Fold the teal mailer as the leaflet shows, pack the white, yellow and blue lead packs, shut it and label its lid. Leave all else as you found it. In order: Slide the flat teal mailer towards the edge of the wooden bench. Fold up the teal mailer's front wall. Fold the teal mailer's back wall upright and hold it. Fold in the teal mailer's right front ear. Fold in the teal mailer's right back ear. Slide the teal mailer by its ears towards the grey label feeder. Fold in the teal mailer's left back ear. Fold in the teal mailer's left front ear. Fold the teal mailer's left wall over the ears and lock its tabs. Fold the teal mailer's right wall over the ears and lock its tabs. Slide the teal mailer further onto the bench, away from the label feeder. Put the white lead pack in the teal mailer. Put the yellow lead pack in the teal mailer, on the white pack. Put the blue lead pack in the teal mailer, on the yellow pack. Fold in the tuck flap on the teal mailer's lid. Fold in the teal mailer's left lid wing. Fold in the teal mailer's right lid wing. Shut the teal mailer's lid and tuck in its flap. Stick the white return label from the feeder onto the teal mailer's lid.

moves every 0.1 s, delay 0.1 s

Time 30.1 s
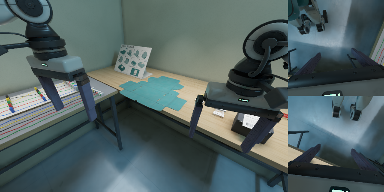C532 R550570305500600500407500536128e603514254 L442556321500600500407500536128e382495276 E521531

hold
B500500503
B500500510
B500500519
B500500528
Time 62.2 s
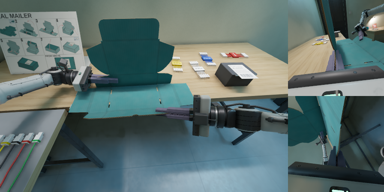C546 R508586317409529530505579438003e626533260 L466581360599513508508503400003e384547285 E501546

R501497505481500499500 L503501500
R501498506481500499500e485471516 L503501500
R501498506481500499500e486477514 L503501500
R500499506481500499500e486481513
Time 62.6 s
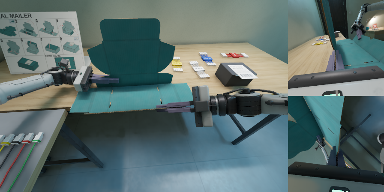C546 R509584319410537521506559420003e621519266 L467581360599513509508503400003e385547285 E501546

R499499506482500499500e485485514
R499500506482500499500e486488513
R499500506482500499500e485491514
R499501506481500499500e486495514
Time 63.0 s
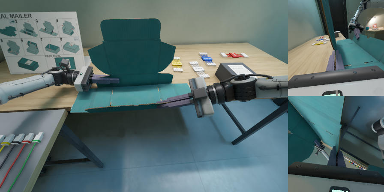C546 R509582322410543510507536407003e614511271 L467581360599513509508503400003e385547285 E501546

R499501506481500499500e487499514
R499502506482500499500e487501514
R499502506482500499500e488505514
R498503506482500499500e489508514
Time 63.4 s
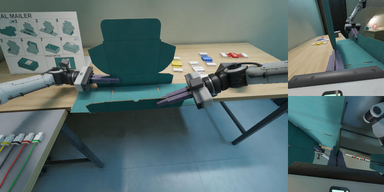C546 R509582324411546497508509401003e608509277 L467581360599513508508503400003e385547285 E501546

R498503506482500499500e489510514
R498504506482500499500e489512514
R499504505483500499540e489513513
R499504503490500500540e493509508
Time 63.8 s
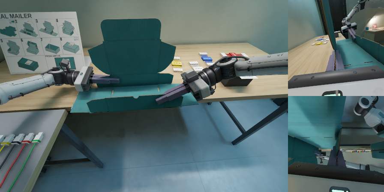C546 R509582327412546485508482402003e603512283 L467581360599513508508503400003e385547285 E501546

R499503501496500500540e498505503
R499503500499501500540e501504501
R499500500500500501536e501502500 L500501499501501500500
hold
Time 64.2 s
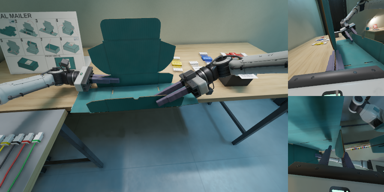C546 R509583328413545481507472404043e601515285 L467581360599512509509502400003e384547285 E501546

hold
hold
hold
hold
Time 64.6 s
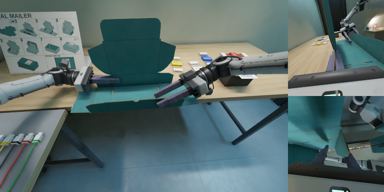C546 R509583328413544480508472404062e601515285 L467581360599512509508503400003e384547285 E501546

R499500502501500499500
R496496513504500498500e496501503
R493493525508499496500e492504507
R493498529512499494500e491504508
R495505527514499492500e492501506
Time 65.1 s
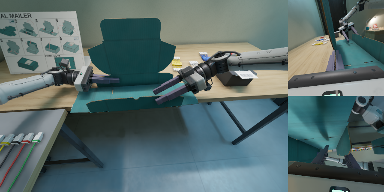C546 R507581333414548482508478403062e600515287 L467581360599513509509503400003e384547285 E501546

R497507520512500493500e495501504
R498508513508501496500
R499506506504501498500
hold
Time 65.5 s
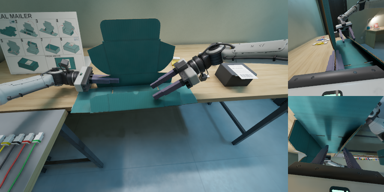C546 R506583341419558490508493401062e597516289 L467581360599513510510504401003e384547285 E501546

R500503502
hold
hold
R510494501503501508513
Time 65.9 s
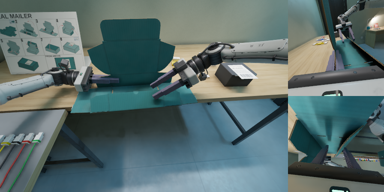C546 R506583341420559490508494401063e597516289 L467581360599513510510504401003e384547285 E501546

R521486499505501514500
R533489491504501512500
R539496480502500506500
R544501473
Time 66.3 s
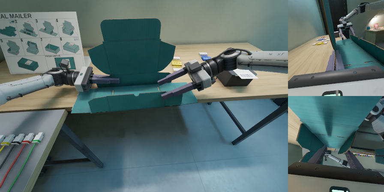C546 R516579338412546493507500400076e607521282 L467581360599513510509503400003e384547284 E501546

R546504470500500501500e534510462
R546505468
R543506466e528513458
R530506459e525512455
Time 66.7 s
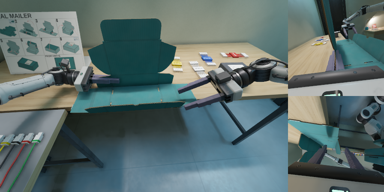C546 R536580326411545494507500400076e621524266 L467581360599512508507503400003e385547285 E501546

R515507454e520511457
R496506462
R483505476
R481503497
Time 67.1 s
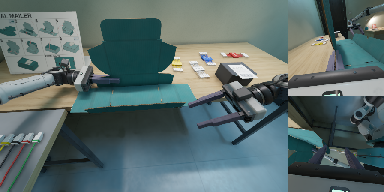C546 R539583309411545494507500400076e630529249 L467581360599512508507503400003e385547285 E501546

R485502514
R487501523
R487500526
R483500524
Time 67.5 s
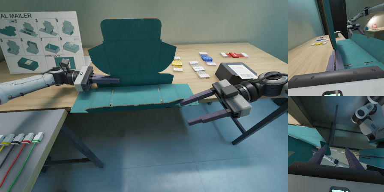C546 R533583315411545493508500400075e627528256 L467581360599513508508503400003e385547285 E501546

R478500520
R474499514
R470499508
R468499505
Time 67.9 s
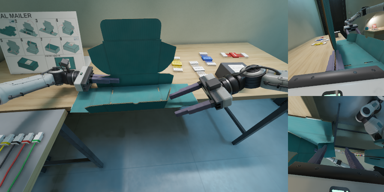C546 R523583322411545493508500400076e621527266 L467581360599513508507503400003e385547285 E501546

R468500504
R469500504
R472500505e485495517
R483500504
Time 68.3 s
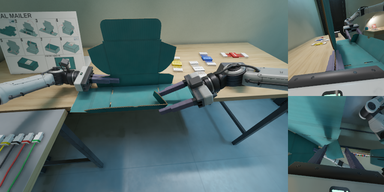C546 R509583324411545493508500400076e616527275 L467581360599513508507503400003e385547285 E501546

R494500502
hold
R500500500500500500460
R500500500500500500460
R500501500500500500460
hold
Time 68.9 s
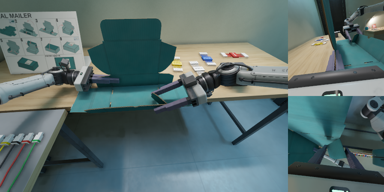C546 R506583325411545493507500400076e613525277 L467581360599513508507503400003e385547285 E501546

hold
hold
hold
R500500500500500500490
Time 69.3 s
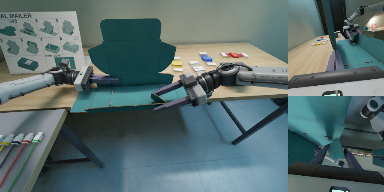C546 R506583325411545493507500400057e613526278 L467581360599513508507503400003e385547285 E501546

R500500500500500500460
R500500500500500500490
R500500500500500500490
R500500500500500500460
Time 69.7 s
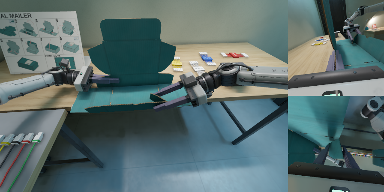C546 R506583325411545494507500400046e613526277 L467581360599513508508503400003e385547285 E501546

R500501501500500500490
R500500501500500500493
R500500500500499500490
R500500500500499500490
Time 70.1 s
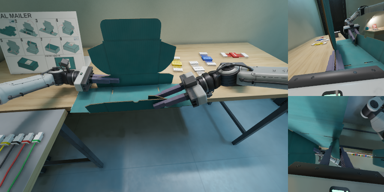C546 R506583325411545494507500400026e613526277 L467581360599512508508503400003e385547285 E501546

R500500500500500500490
R500500500500500500491
R500500500500500500490
R500500501500500500490
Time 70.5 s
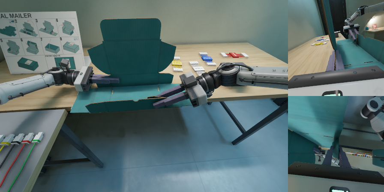C546 R506583325411545493508500400020e613526277 L467581360599512508508503400003e385547285 E501546

R500500501499500500495
R500500500499500500494
R500500500500500500494
R500501499500499500495
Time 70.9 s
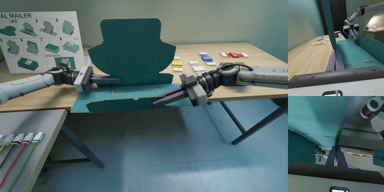C546 R506583325411545494507500400009e613525277 L467581360599512508508503400003e384547285 E501546

R500500499500499500495
hold
R500500499
hold
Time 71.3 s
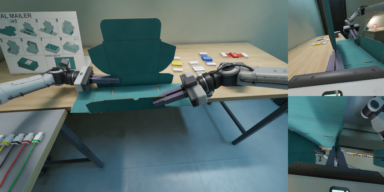C546 R506583325411545495506501400008e613525277 L467581360599512508508503400003e385547285 E501546

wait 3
R500500499499498500540
R500500499499498500540
R500500499499498500540
R500500499500499500540
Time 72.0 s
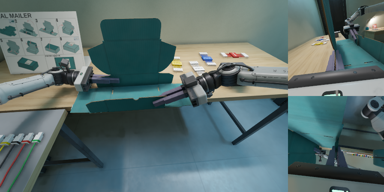C546 R506583325411545495506500400009e613525277 L467581360599512508508503400003e384547285 E501546

R500500500500499500540
R500500500500499500526
hold
hold
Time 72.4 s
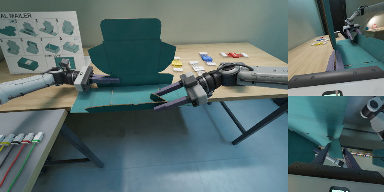C546 R506583325411545494507500400066e613526277 L467581360599512508508503400003e385547285 E501546

R509497502
R526492504
R539487505
R542486505
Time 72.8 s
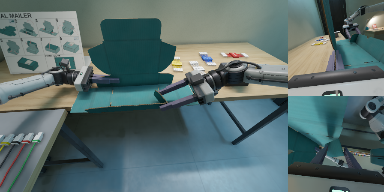C546 R514580326411545494507500400066e615525275 L467581360599513508508503400003e385547285 E501546

R534488507510494501460
R522492511529485502460
R513495513542478503460
R511496513546476504500
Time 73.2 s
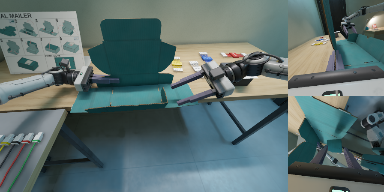C546 R527576330411546493522529407060e620526269 L467581360599512508508503400003e385547285 E501546

R510496513546476504460e498509504
R511496513546477504472e497505505
R510496514547477504500
R509498515547476504500
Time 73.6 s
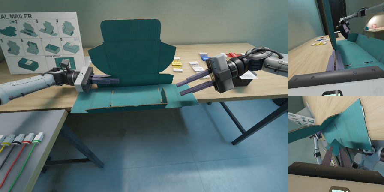C546 R532574335411545493544580460026e619530271 L467581360599512508508503400003e385547285 E501546

R508499516546476504500
R507501517545477504500
R506503518545477504500
R504504520545477504500
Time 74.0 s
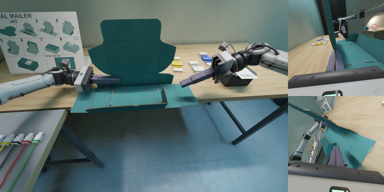C546 R535574343411545493540584537000e616535275 L467581360599513508508503400003e385547285 E501546

R503505520545478504500e487508513
R504505520545478504500
R504504520545477503500
R504505520545477503500
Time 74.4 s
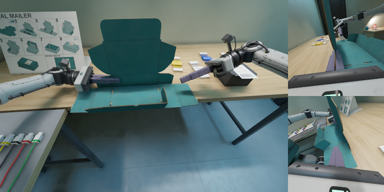C546 R537575351411545493513540591000e610540281 L467581360599512508508503400003e385547285 E501546

R503507524538485503500
R501510532526499502500
R498512536518508502500
R496512535514511503500
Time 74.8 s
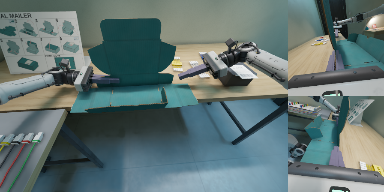C546 R538579363410544503499491600000e603544286 L467581360599513508508503400003e385547285 E501546

R492510526511510503500
R483505512508507503500
R476503502505505502500
R473502498504504502500e508504492
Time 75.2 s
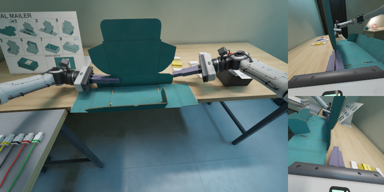C546 R532583372410539520512476596000e603549285 L467581360599512508508503400003e385547285 E501546

R480501498503503502540
R491500499501502501540
R498500500500501500540
R500500500500500500540
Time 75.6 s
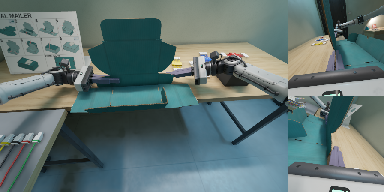C546 R525583372410536525516473595000e606551282 L467581360599513508508503400003e385547285 E501546

R500500500500500500540
R500501500500500500540
R500501500500500500530
hold
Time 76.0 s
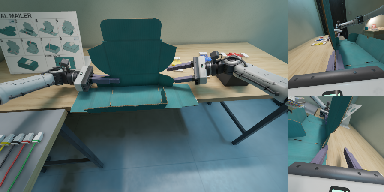C546 R526583372410536526516473595075e606551282 L467581359599513507507503400003e385547285 E501546

R499501499500499500500
hold
R497501495497497501500
R492501487491494503500
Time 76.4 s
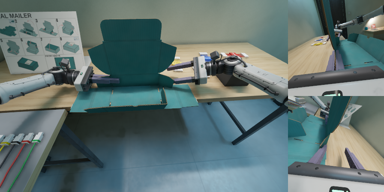C546 R525583371410536524515474595075e606551283 L467581359599513507506503400003e385547286 E501546

R486500483487490504500
R479498484487488503500
R473499487489489501500 L500502503
R469499492492492500500
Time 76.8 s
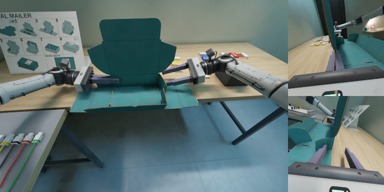C546 R518583365406534504502492600076e599551288 L467580359599512506506503400003e385548286 E501546

R468500496495495500500
R468501497496496500500
R475501498497497500460
R488500500499499500460
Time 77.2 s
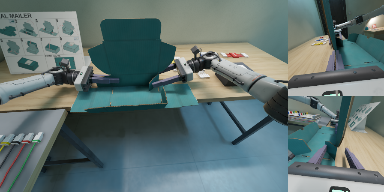C546 R505583362406534493493500600076e588551294 L467581360599513508507503400003e385547285 E501546

R498500501500500500460
R501501501500500500460
R500501501500500500460
R501501501500500500472
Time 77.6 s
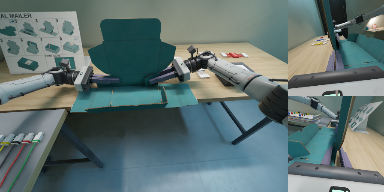C546 R503583362406534492492500600018e585551295 L467581360599512508508503400003e385547285 E501546

R501500501
hold
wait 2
R501500502499502500540
R500500502499502500540
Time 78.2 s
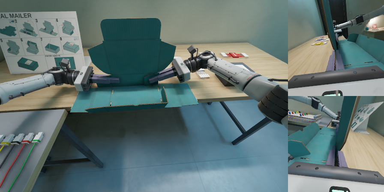C546 R503583362406534492491499600008e585551295 L467581360599512508508502400003e385547285 E501546

R500500502499502500540
R500500502499501500540
R500501500499501500533
hold
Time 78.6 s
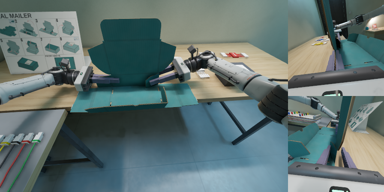C546 R503583363406534492492500600048e585551295 L467581360599513508508503400003e385547285 E501546

hold
hold
hold
hold
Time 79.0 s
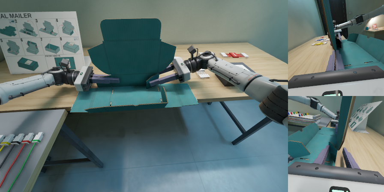C546 R503583362406534493493500600056e585551295 L467581360599513508508503400003e385547285 E501546

R513499501501500499500
R535498501502501498500
R546497500504503497484
R541496497506503496500e534489483
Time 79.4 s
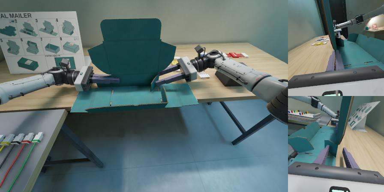C546 R513583363407536495494498600056e589550294 L467581360599513508508503400003e385547285 E501546

R529494494509504495500
R518492491513505493500
R512492489515505493500
R510491488515505493500
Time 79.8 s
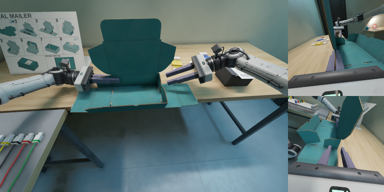C546 R524580359411544508500482598040e605546284 L467581360599512508508503400003e385547285 E501546

R509490488516506493500
R508490489516506493500
R506492490515503492500
R504493493514500491500
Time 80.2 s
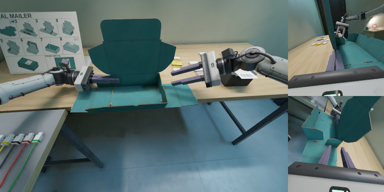C546 R529576355418550528505459591040e618541271 L467581360599513508508503400003e385547285 E501546

R501495495513497490500
R499496497513495490500
R498497499512494489500
R498497500512494488500
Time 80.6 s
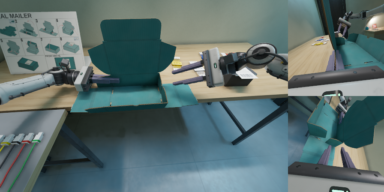C546 R529573353424555535494441580040e622538267 L467581360599513508508503400003e385547285 E501546

R497497500512494488500
R497497500513494489500
R497497500513494489500
R498497500512494488500
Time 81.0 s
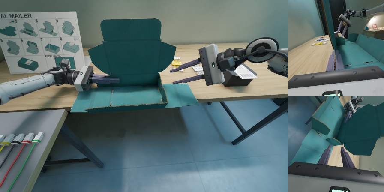C546 R528572352431561540475429566040e621535267 L467581360599513508508503400003e385547285 E501546

R497497500512494488500
R497497500513494489500
R498496500513494489500e499492501
R498496500512494488500e499489501
